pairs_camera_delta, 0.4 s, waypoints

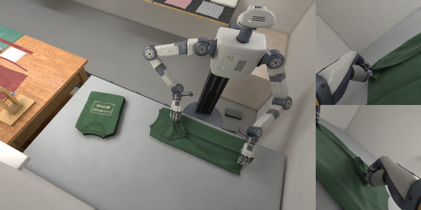R 142 105 1416, -6 90 43, -4 43 -90, 0, tips 15 45 122, 22 50 125, 3 50 126, -13 47 122, -28 49 109. L 534 374 1279, -25 85 45, 34 -36 87, 0, tips 17 -41 124, 21 -54 127, 3 -47 125, -13 -47 122, -28 -49 109. Base. Camera 1299, 4 -54 -84

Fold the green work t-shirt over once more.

R: position x=-1 y=-3 z=+10 rotation rx=-1.1 ry=-3.7 rz=-5.2 thumb thumb_x=+6 thumb_y=+33 thumb_z=-20 index index_x=-4 index_y=-22 index_z=-12 middle middle_x=+2 middle_y=-14 middle_z=-8 ring ring_x=+0 ring_y=+0 ring_z=+0 little little_x=+0 little_y=+0 little_z=+0 | L: position x=+4 y=-3 z=+5 rotation rx=-1.3 ry=-0.3 rz=+0.2 thumb thumb_x=+4 thumb_y=-39 thumb_z=-23 index index_x=-3 index_y=+27 index_z=-13 middle middle_x=+3 middle_y=+11 middle_z=-6 ring ring_x=+0 ring_y=-1 ring_z=+0 little little_x=+0 little_y=-1 little_z=+0 | base forward=+0 left=+0 turn_left=+0.0
